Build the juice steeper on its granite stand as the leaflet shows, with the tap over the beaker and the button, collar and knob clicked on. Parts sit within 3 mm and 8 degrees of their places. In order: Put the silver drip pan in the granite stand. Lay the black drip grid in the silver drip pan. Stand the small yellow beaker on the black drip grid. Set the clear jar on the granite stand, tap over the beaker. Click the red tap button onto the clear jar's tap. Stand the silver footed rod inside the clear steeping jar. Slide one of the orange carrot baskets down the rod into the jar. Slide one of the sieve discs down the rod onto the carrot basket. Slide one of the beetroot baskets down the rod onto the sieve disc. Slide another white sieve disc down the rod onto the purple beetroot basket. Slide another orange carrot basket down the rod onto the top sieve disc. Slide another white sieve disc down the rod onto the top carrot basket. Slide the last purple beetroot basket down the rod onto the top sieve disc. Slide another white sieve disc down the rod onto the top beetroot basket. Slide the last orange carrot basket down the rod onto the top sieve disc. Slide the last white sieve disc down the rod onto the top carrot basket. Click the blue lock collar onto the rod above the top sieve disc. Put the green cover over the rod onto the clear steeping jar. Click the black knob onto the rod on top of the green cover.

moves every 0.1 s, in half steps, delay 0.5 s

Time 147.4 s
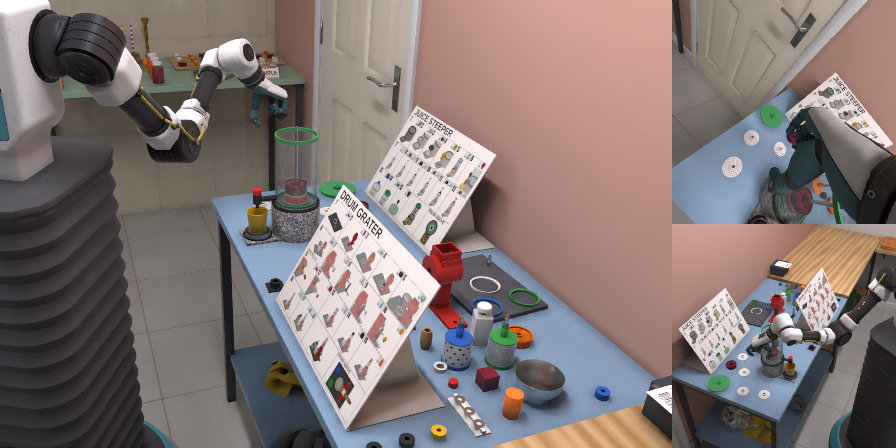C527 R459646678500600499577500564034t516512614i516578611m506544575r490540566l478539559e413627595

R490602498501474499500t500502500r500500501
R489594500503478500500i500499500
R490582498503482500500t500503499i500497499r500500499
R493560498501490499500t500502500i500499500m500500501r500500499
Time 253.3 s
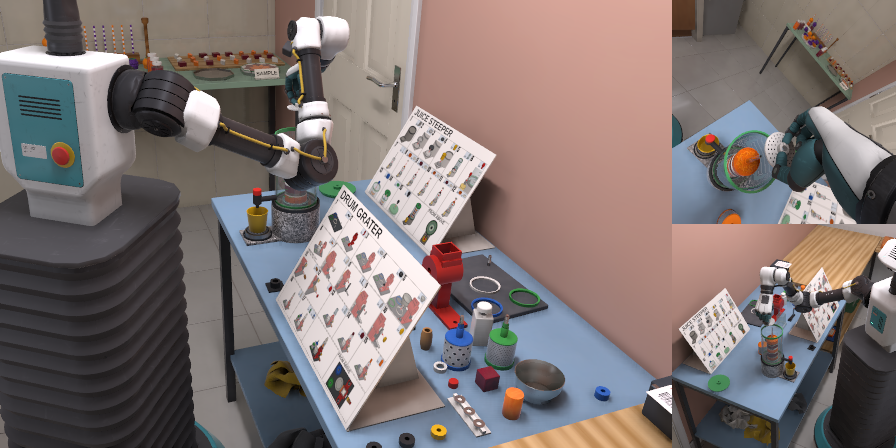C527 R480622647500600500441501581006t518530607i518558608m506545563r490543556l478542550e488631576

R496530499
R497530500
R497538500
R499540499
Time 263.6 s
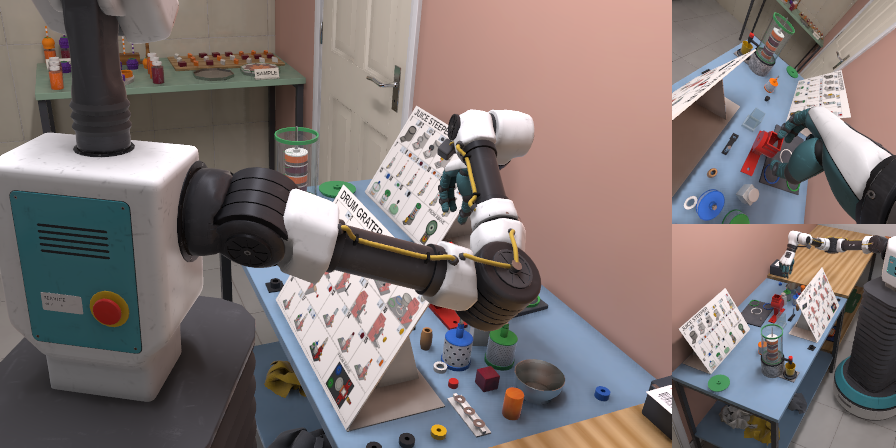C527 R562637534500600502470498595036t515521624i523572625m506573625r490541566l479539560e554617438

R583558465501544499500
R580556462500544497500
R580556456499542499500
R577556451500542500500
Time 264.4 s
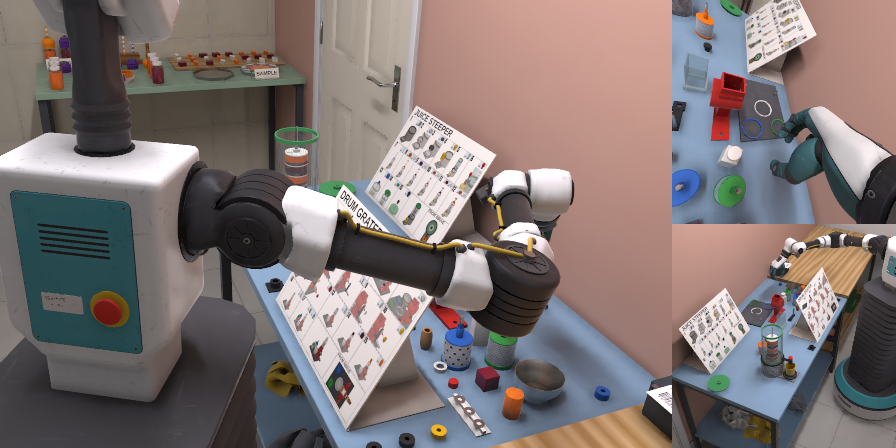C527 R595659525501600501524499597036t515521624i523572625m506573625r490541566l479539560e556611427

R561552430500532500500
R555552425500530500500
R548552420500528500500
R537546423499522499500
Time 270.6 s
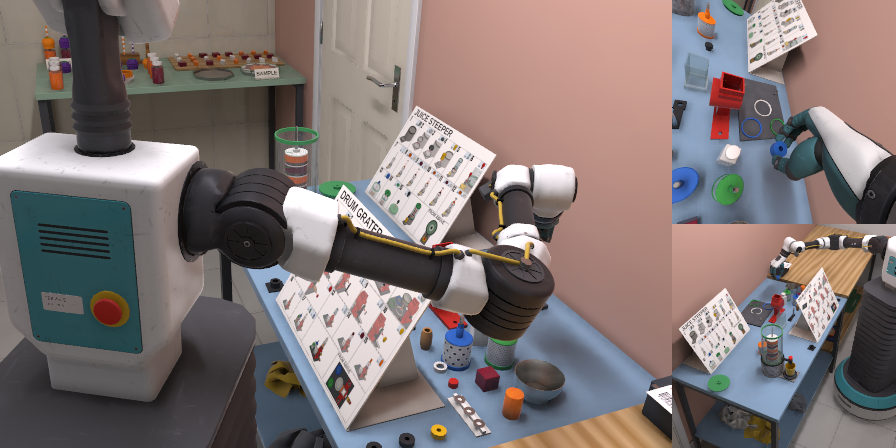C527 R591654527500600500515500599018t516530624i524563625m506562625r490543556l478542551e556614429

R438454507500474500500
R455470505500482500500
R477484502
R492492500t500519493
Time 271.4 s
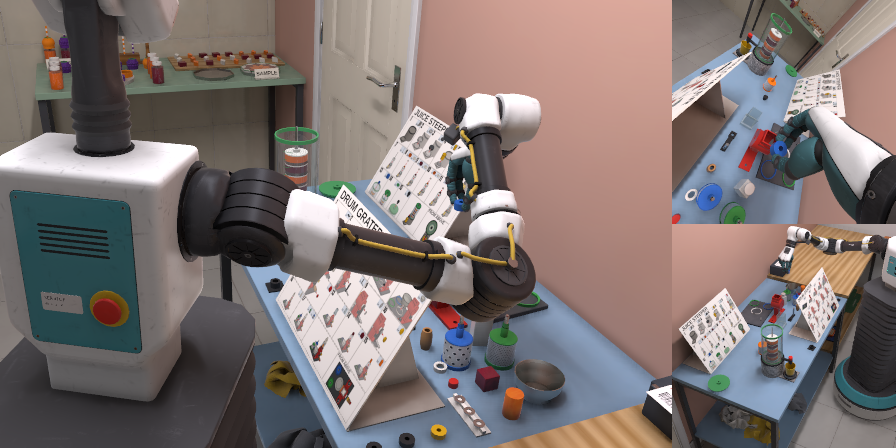C527 R563630533501600500468500595017t517530624i524564625m506562625r490543555l478542551e554617442

hold
B501501499
B502504498
B505507495
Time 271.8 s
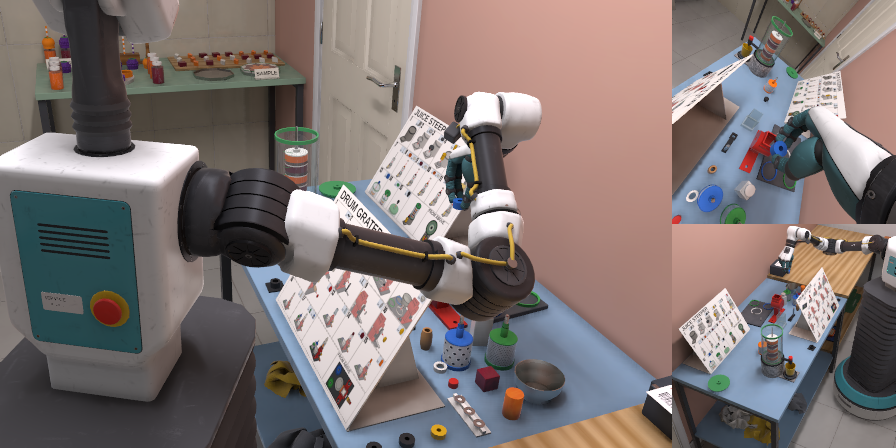C527 R563630533500600500468500595017t516530624i524564625m506562625r490543555l478542551e554618443

Rt499519494i498489496 B508512493
B511516490
B513520487
Rt500516495i499492497m500492497 B516524484
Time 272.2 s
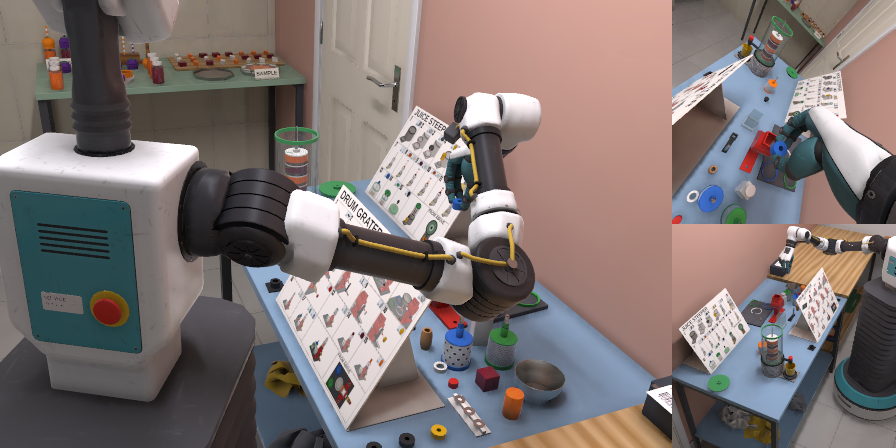C527 R562630533500600500468500595017t516530624i524564625m506562625r490543555l478542551e554618443

Rt500513496i499494498m501494498 B518528483
B521531481
Ri499493498 B523534478
B526538475
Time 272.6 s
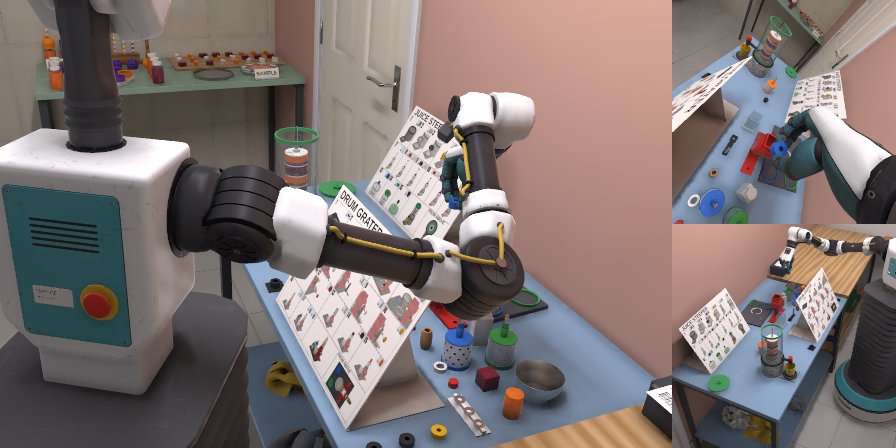C527 R560630534500600500470500596017t515530624i523563625m506562625r490543555l478542551e550618444

B528541473
B531545471
B532547470
B534550468
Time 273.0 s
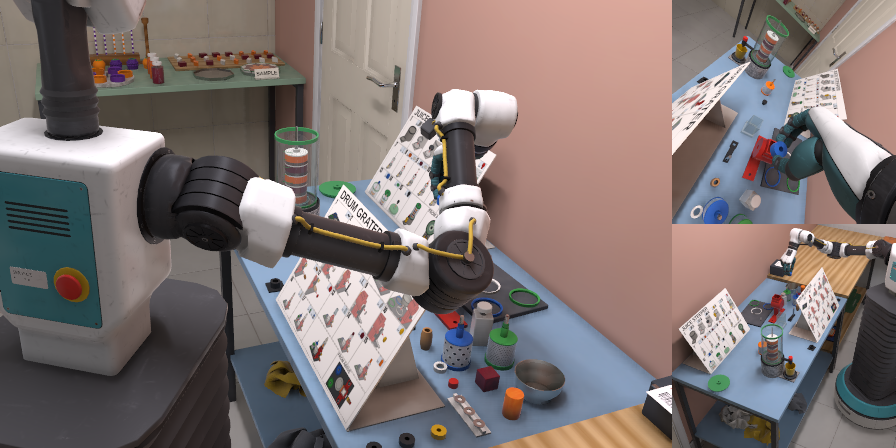C527 R554630537500600500475500597018t515529624i523563625m507562625r490543555l478542551e540618447

B536552467
B538555464
R497496503499500499500 B539556464
B541559462
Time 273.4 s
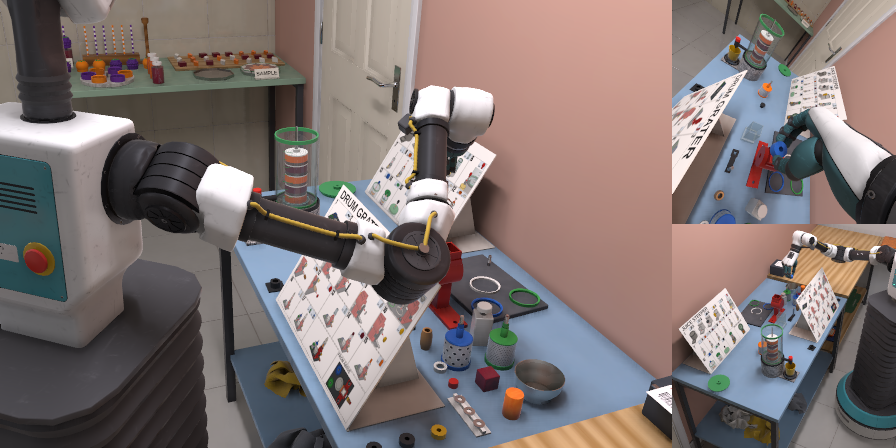C527 R547630542500600500483500599018t515529624i523563625m507562625r490543555l478542551e526618453

B542560461
B543561460
Rt501514496m499493497 B544562460
B545563459
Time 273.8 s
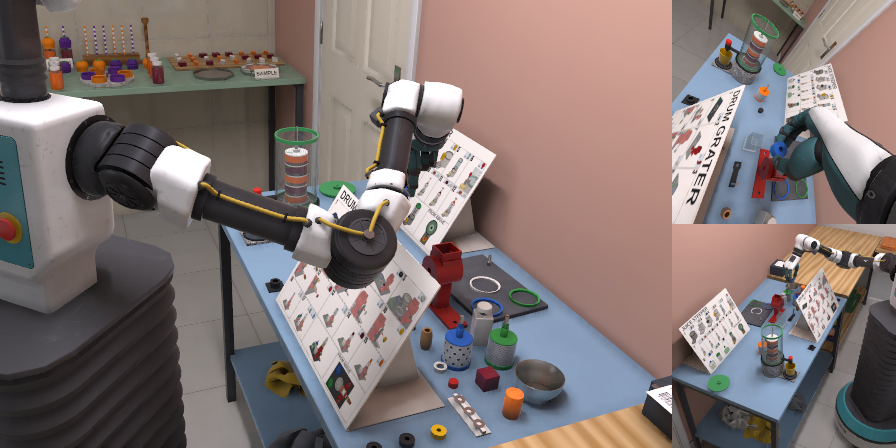C527 R538630548500600500493500600018t515529624i523563625m507562625r490543555l478542551e509617462

B544563459
B545564458
B546565457
B545564458
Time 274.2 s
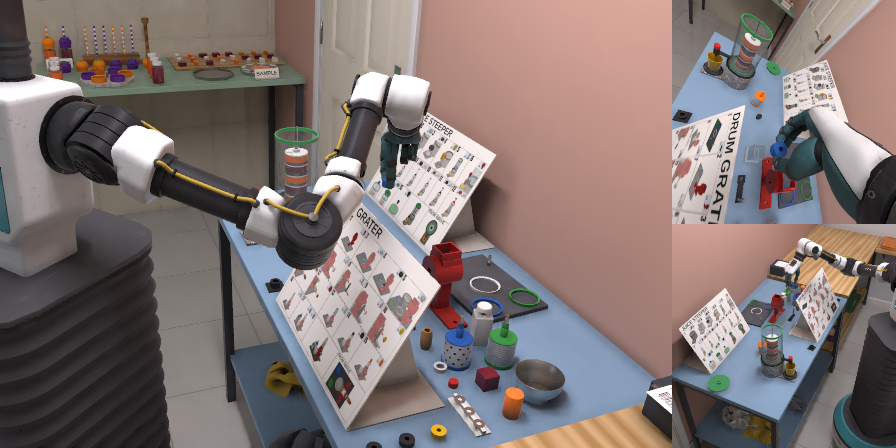C527 R529629557500600500505500600018t515529624i523563625m507562625r490543555l478542551e491618474

B544563459
B544563459
B544563459
B543562460
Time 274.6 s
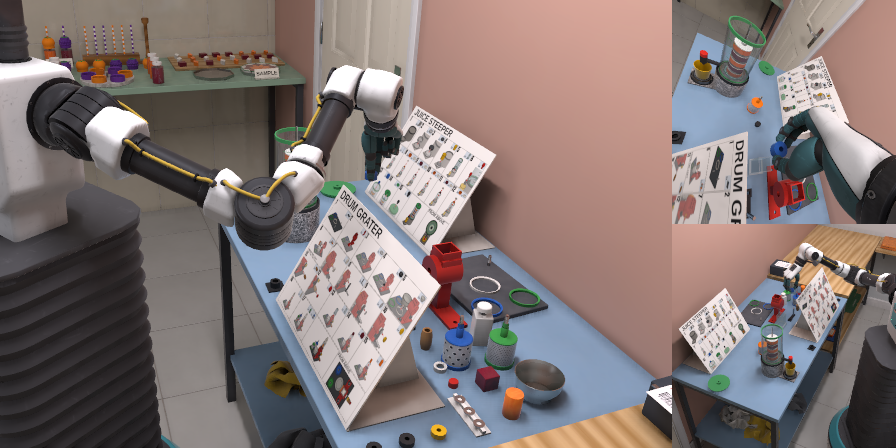C527 R521630567500600500517500599018t515529624i523563625m506562625r490543555l478542551e472618489

B542560461
B541558462
B539556464
B538554465
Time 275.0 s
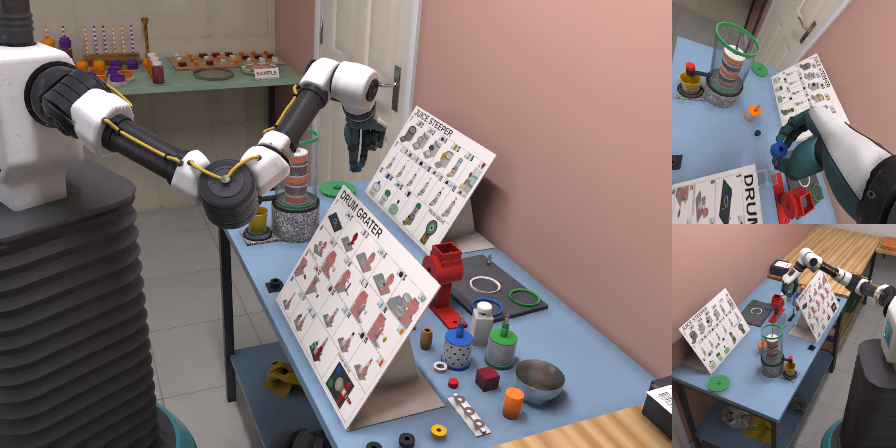C527 R513630578500600500528500596018t515529624i523563625m506562625r490543555l478542551e456618507

B536552466
B534549468
B532547470
B530544472
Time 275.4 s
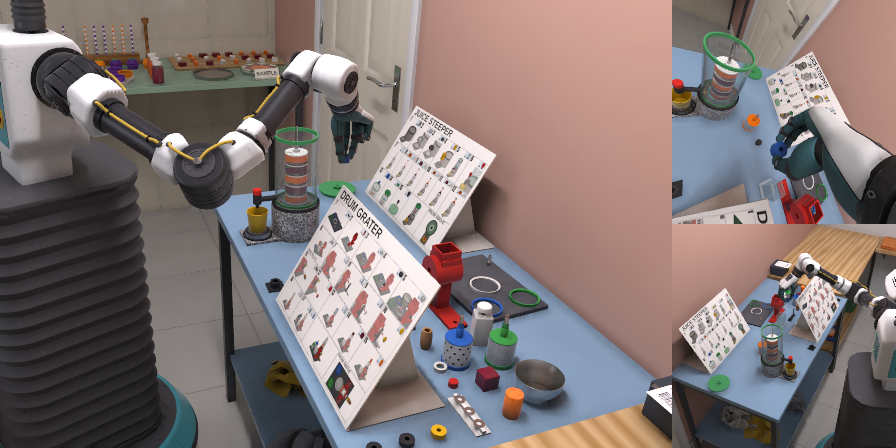C527 R508630589500600500539500592018t515529624i523563625m506562625r490543555l478542551e443618525

B527540474
B525537476
B523534478
Rt502514496 B520530480
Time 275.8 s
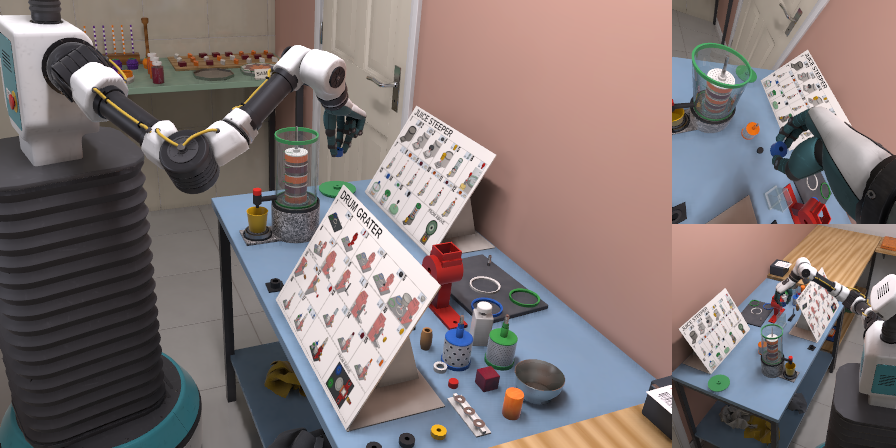C527 R504630599500600500548500588018t515529624i523563625m506562625r490543555l478542551e433618542

B518527483
B515523486
B513519488
B510515490
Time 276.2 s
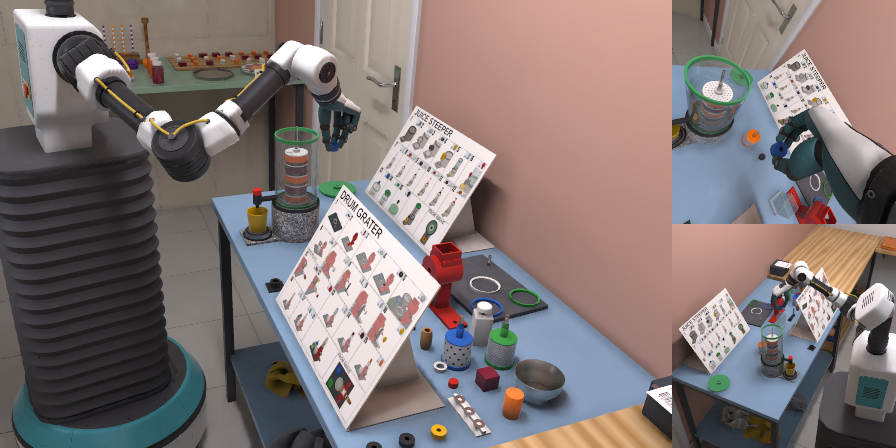C527 R502630607500600500554500584018t515529624i523563625m506562625r490543555l478542551e426617556

B507511493
B504507496
hold
hold
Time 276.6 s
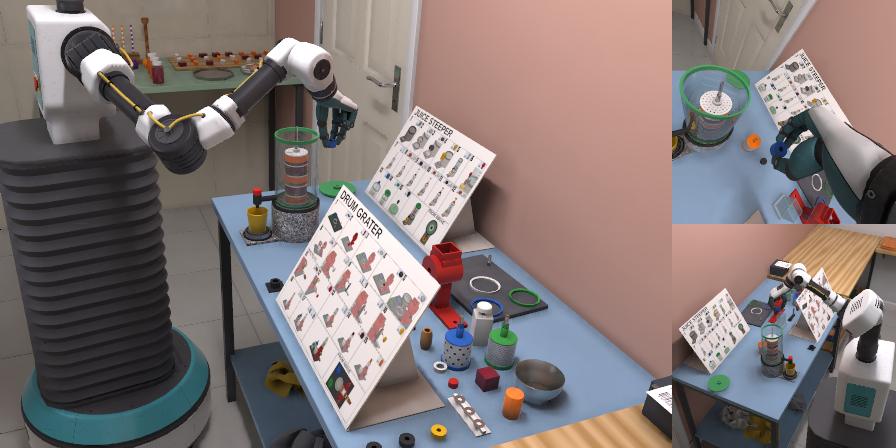C527 R501630612500600500558500581018t516529624i523563625m506562625r490543555l478542551e422617565

hold
R487492515500494500500
R475484535500488500500
R462476553500480500500t500514496
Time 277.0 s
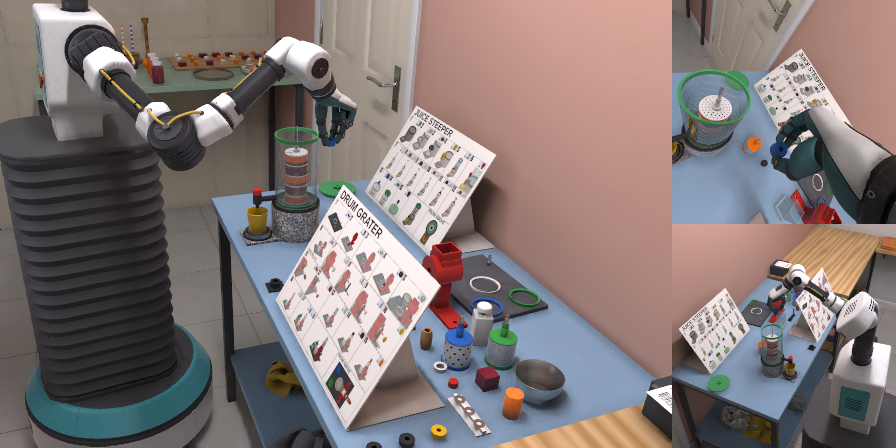C527 R500630614500600500560500580018t516529624i523563625m506562625r490543555l478542551e421617569

R453472567500474500500
R448466575500470500500
R445462581500468500500
R448464575500470500500t500515496m500493497
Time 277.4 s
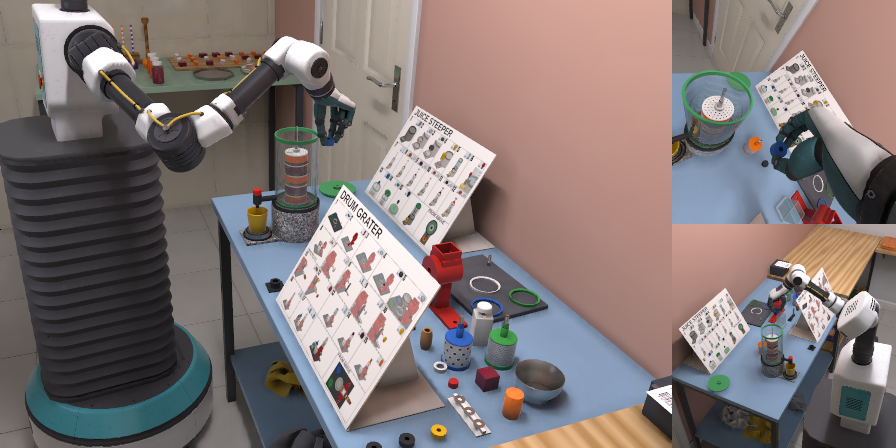C527 R499629615500600500557500582018t516529624i523563625m506562625r490543555l478542551e421618570

R453470567500474500500t500514496
R467486549501482501500
R478498532501488501500
R488504514
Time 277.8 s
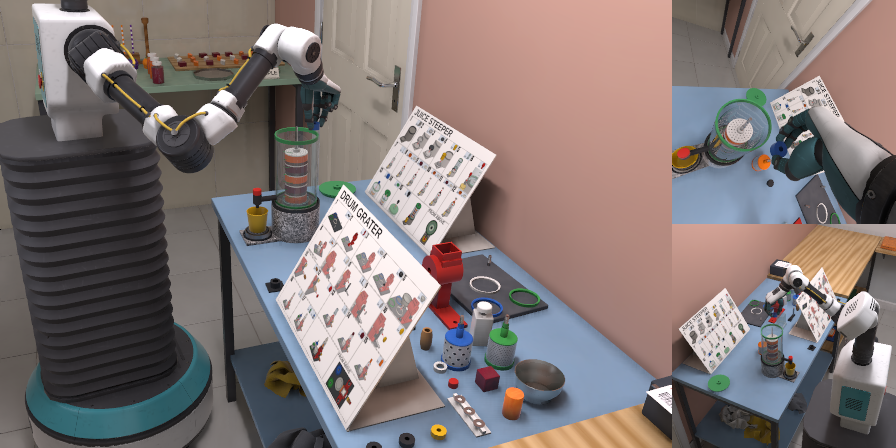C527 R489624629500600500541500591018t516529624i523563625m506562625r490543555l478542551e424621574

hold
hold
hold
R497496503
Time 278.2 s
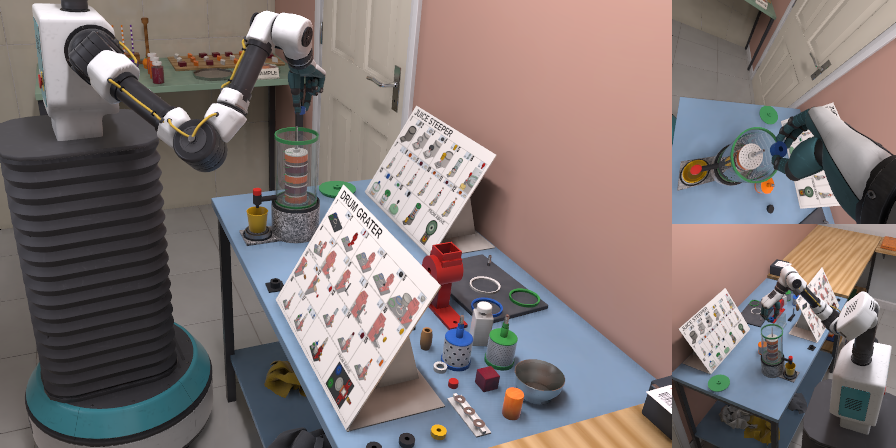C527 R481620641500600500526500597018t516529624i523563625m506562625r490543555l478542551e430625585

hold
hold
R499498501
hold
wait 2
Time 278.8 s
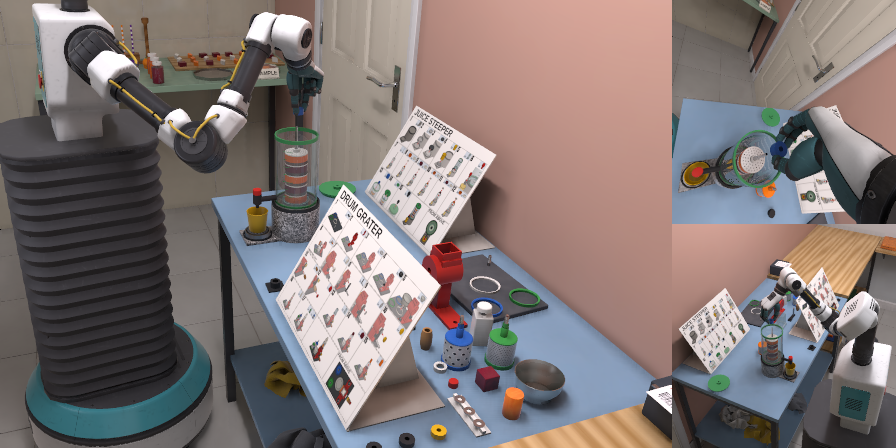C527 R481620642500600500524500597018t516529624i523563625m506562625r490543555l478542551e430626586

R493512501
R490526498t499514496
R490532498
R494530500
R496526501
R499524501
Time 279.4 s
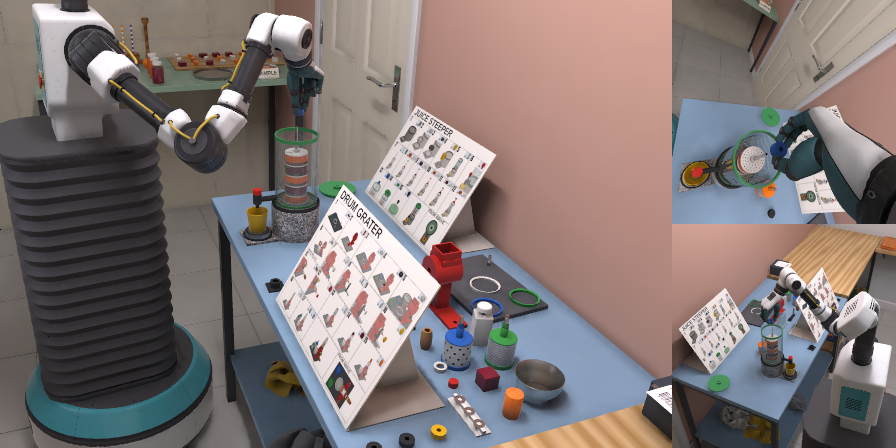C527 R481620642500600500524500597018t516529624i523563625m506562625r490543555l478542551e430627586

R499530501
R499538501
R499542501
R497540503
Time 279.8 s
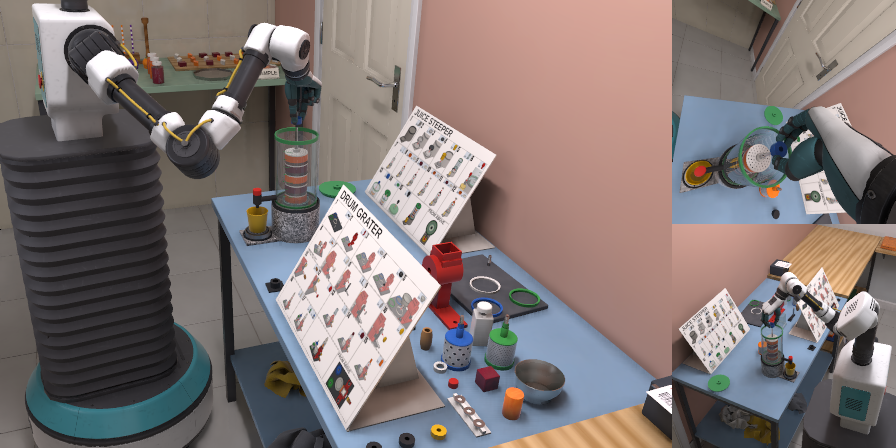C527 R480627642500600500524500597018t515529624i523563625m506562625r490543555l478542551e426628582

R496532501
R497522503
R499510501
hold
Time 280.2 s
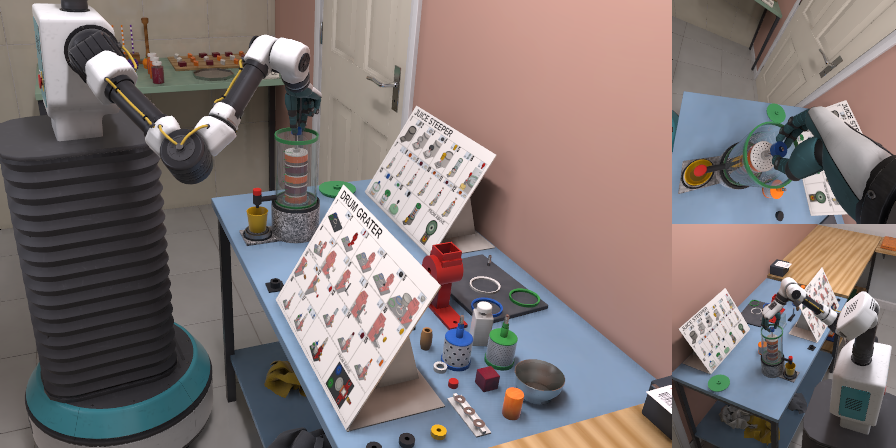C527 R480634642500600500524500597018t515529624i523563625m506562625r490543555l478542551e423630580

Rt500515496
hold
hold
hold
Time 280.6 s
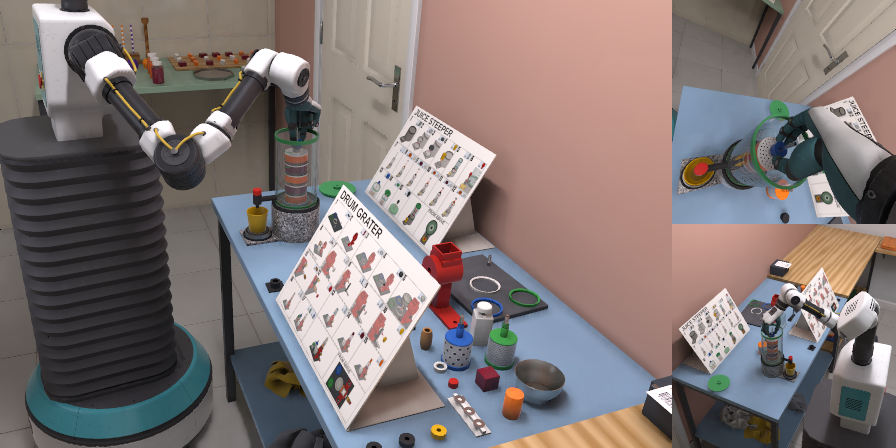C527 R480642642500600500524500597018t515529624i523563625m506562625r490543555l478542551e420633578

hold
R499498501
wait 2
R497498500t500508498i500497499m500496499
R496498499t500499500i500499500m500499500
Rt500498500i500502500m500502500
Rt500497500i500504500m500504500
R497490500t500498500
R499482501
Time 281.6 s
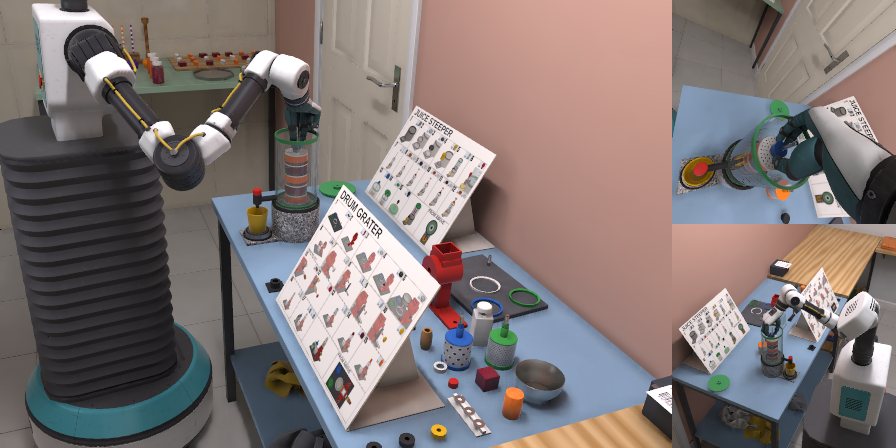C527 R480642642500600500524500597018t515529624i523563625m506562625r490543555l478542551e420633578

R499478501i500499500
R497482503i500499500m500502500r500499502l500499501
R499488501i499500500
R499492501i500501500r500500505l500499504
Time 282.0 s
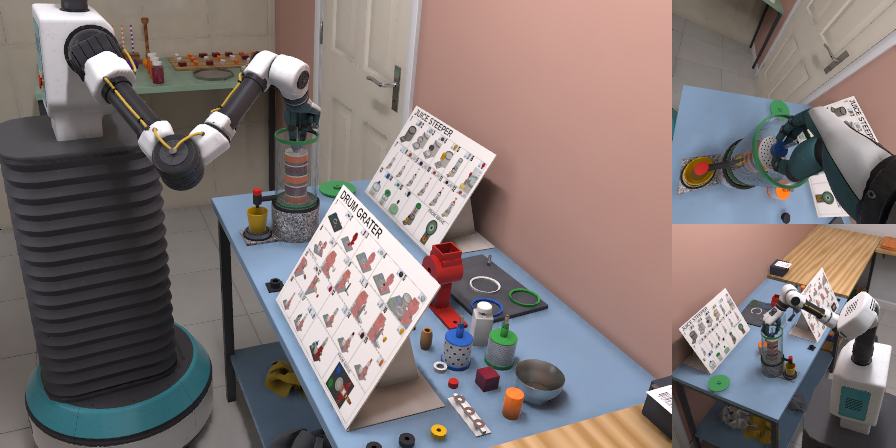C527 R479642641500600500524500597024t515526624i524566625m506565625r490543555l478542551e419632577

Rr500499504l501499503
Rt500506500i500496500m500494500r500498508l501499507
Rt500512500i500490500m500488500
Rt500509500i500492501m500492500
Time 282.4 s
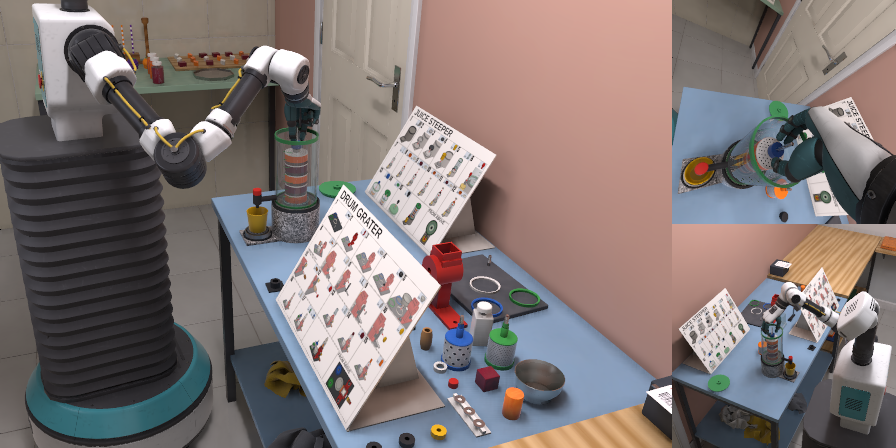C527 R479639641500600500524500597026t515525624i524567625m506567625r490542556l478541551e420631578

R497494503t500501500i500499500m500499499r500500501
Rt500503500i500497500m500498500
Rt500501500i500498500m500498500
Ri500498500m500497500r500501499l501500499
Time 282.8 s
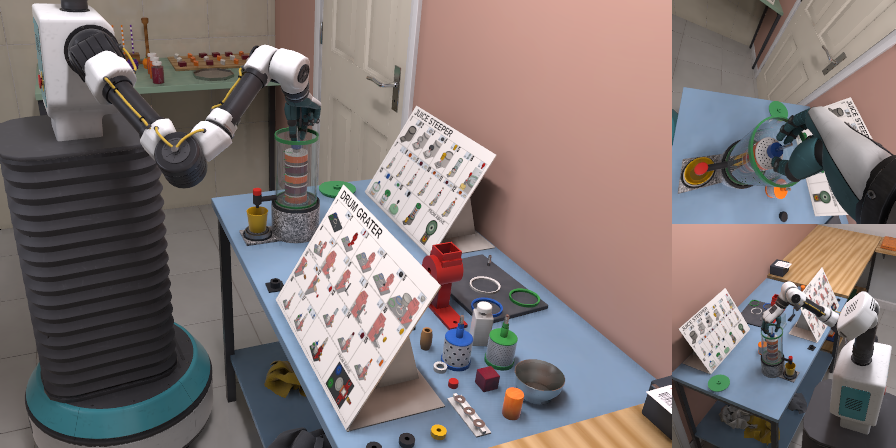C527 R480639641500600500524500597022t515528624i524565625m506565626r490540564l478539557e421631578

Rt500502499i500499499r500501500l501500500
Ri500499500r500500499
Rt500501500i500499500r500500501
Rr500500499
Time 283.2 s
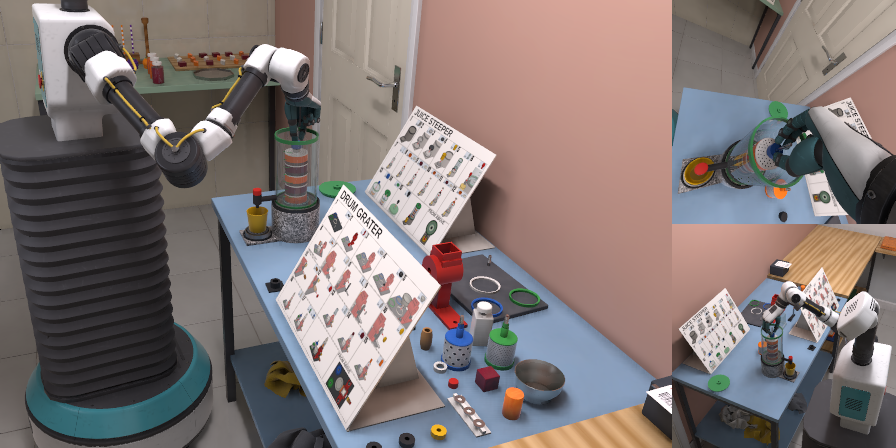C527 R479638641500600500524500597009t515535624i524559626m506559625r490540566l478539559e421631578

R499498501l500500499
Rm500499500
Rr500500501l500500501
R496500501
hold
R499502501
R499508501
R499516501m500501500
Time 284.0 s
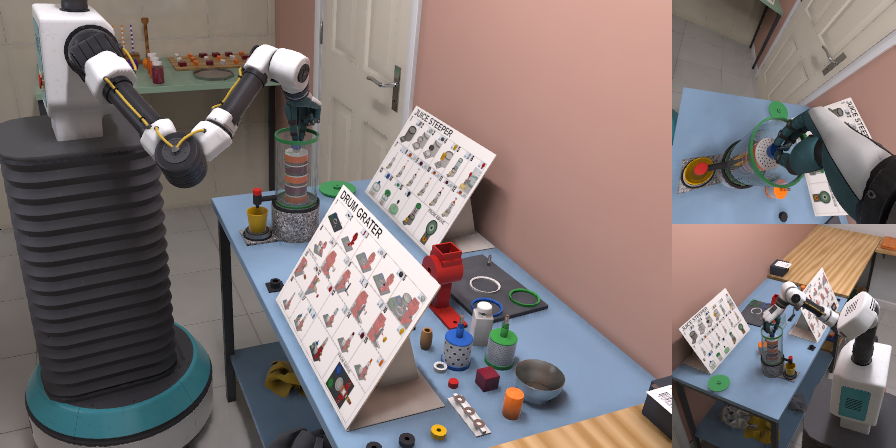C527 R480639641500600500524500597004t515537624i524557625m506556625r490540565l479539558e421631578

R499524499
R500530497
R501534496497500503500i500502501
R501540496t500501500m500501501r500500499l500500499
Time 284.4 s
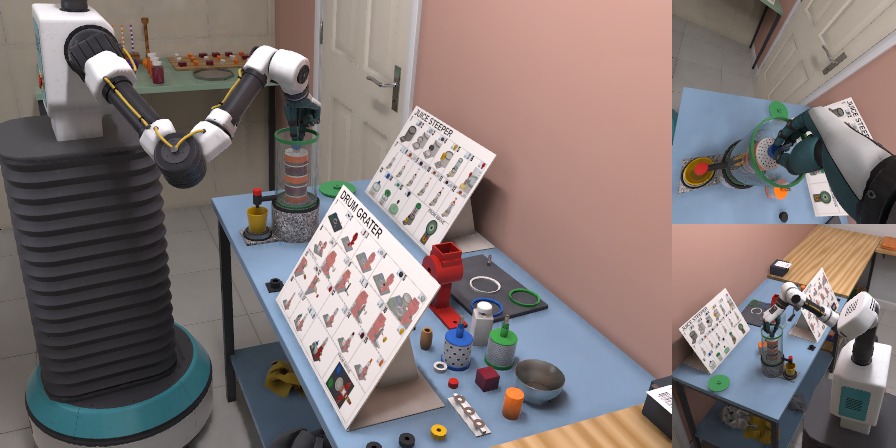C527 R479639642500600500524500597004t515537624i524556625m506556625r490540566l479539560e420631578

R501542496
R503544494r500500498
R506502503500500500500l500500499
hold
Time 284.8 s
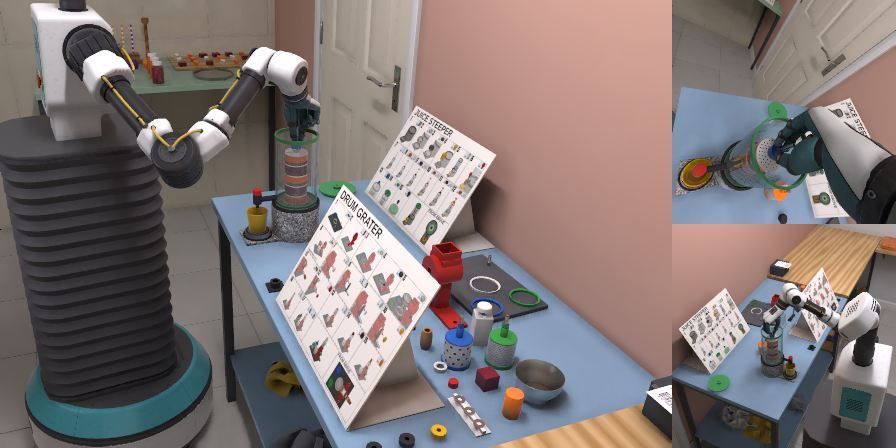C527 R479640642502600501524498597004t515537624i523556624m506555624r490540566l479539560e420631577

Ri500501500
Rt501502499
hold
R497502503
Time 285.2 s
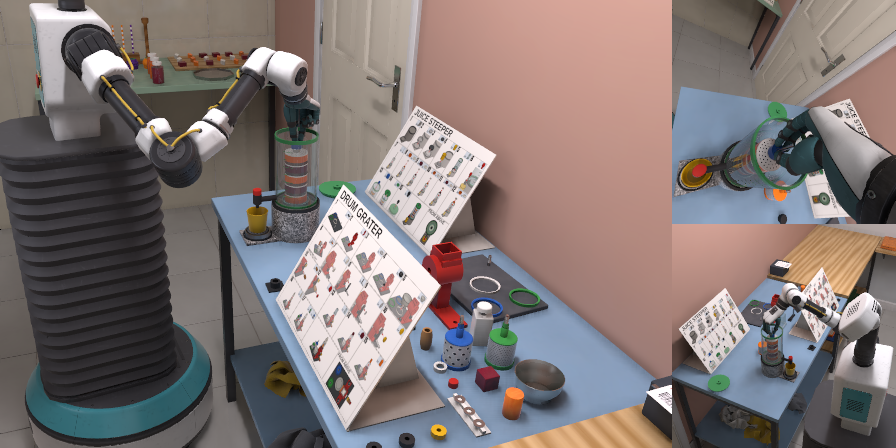C527 R479640642502600502524498597004t515537624i523556624m506555624r490540565l479539559e420631577

R499498501i500500501
hold
R499496501
R499492501
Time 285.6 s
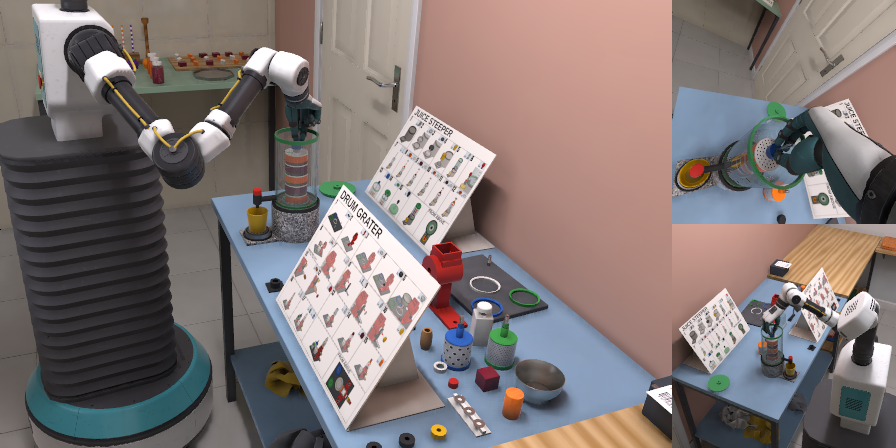C527 R480640642502600502524498597005t515536624i523556625m506556625r490540564l478539558e420631577

R499488501t500502500
R497484503t500500501r500500502l500500501
R497486503
R497490503
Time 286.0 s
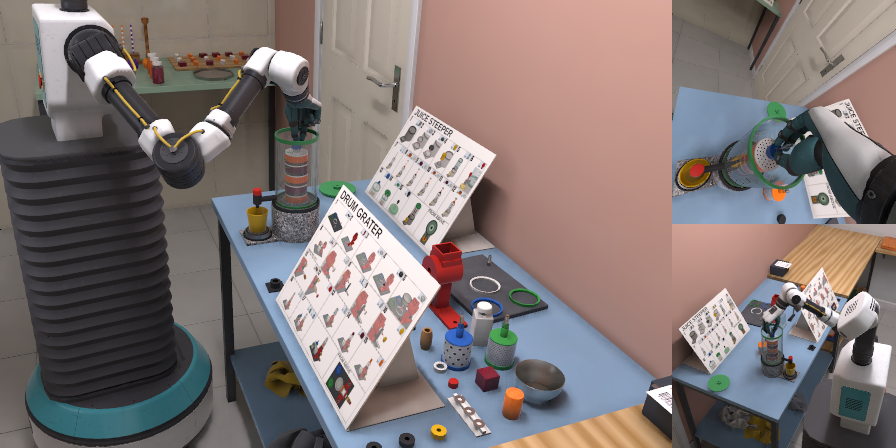C527 R480639642502600502524498597005t515536624i523556625m506556625r490540564l478539558e420631577

Rt500501500
hold
Rt500501499
R499500501499500501500t500490499i501510500m500511500
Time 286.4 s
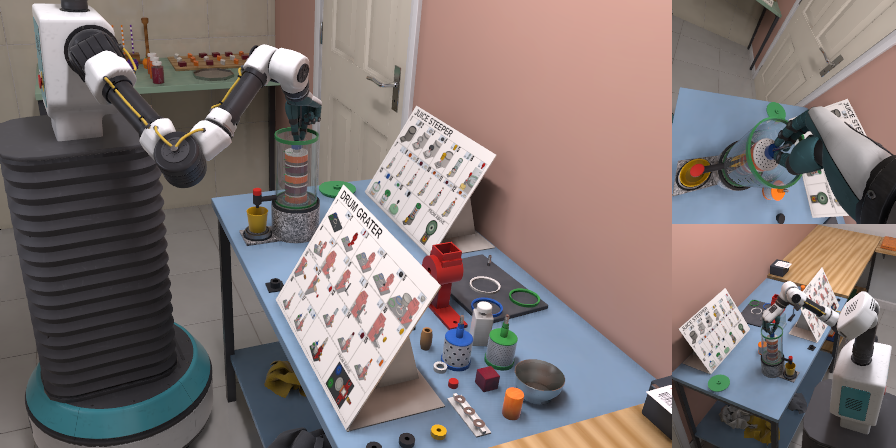C527 R480638642502600502524498597005t515537625i523556626m506556625r490540565l478539559e421630577

R494506500497500503500t500486499i501512500m500512500
R494510500497500503500t500489500
Rt500496500
hold
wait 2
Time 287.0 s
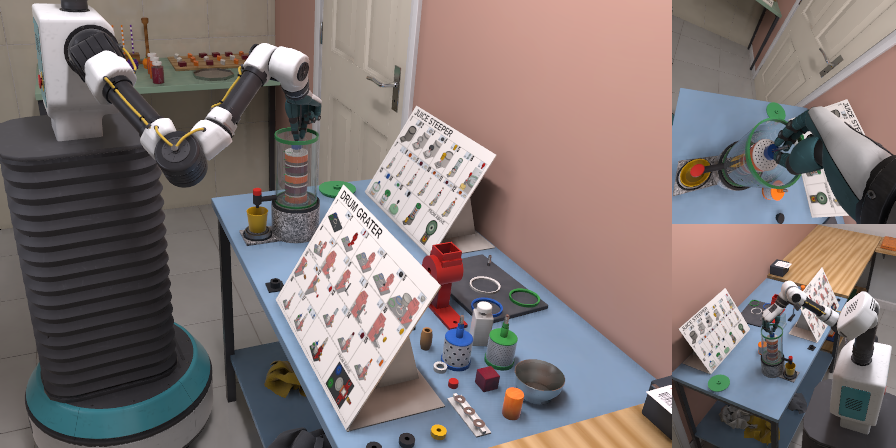C527 R480637642501600501524498597008t515535624i523558626m506558625r490540566l478539559e421631578

hold
R497502503
R497510503
R499516501
R499516501
R497512503
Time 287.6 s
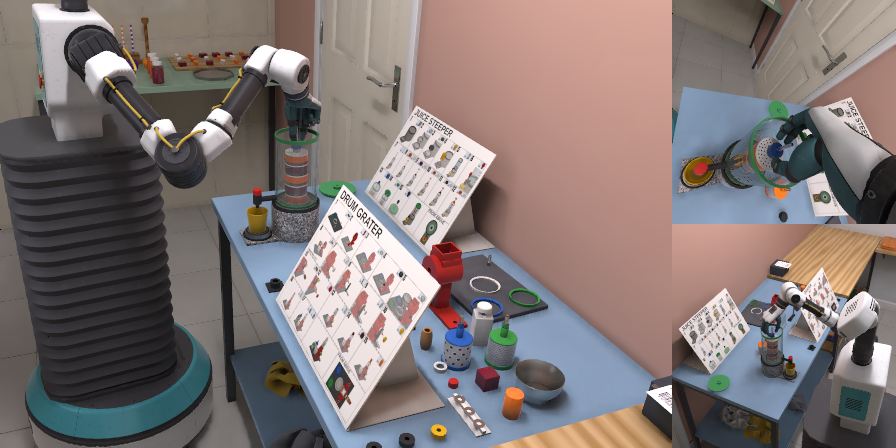C527 R480639642500600500524500597028t515525624i524568626m506568625r490540566l478539559e421631578

hold
hold
R497496500t500504500i500494500m500495500
hold
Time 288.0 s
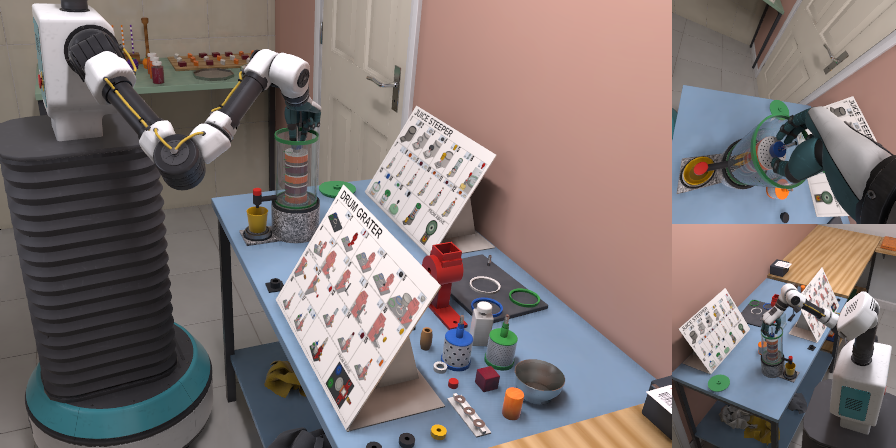C527 R480642641500600500524500597028t515525624i524568626m506568625r490540566l478539559e420632578

Rt500504500i499494500m500495500
Rt500504500i499499500m500499500
Rt500501499i499498499
Ri500498499r500500499l501500499
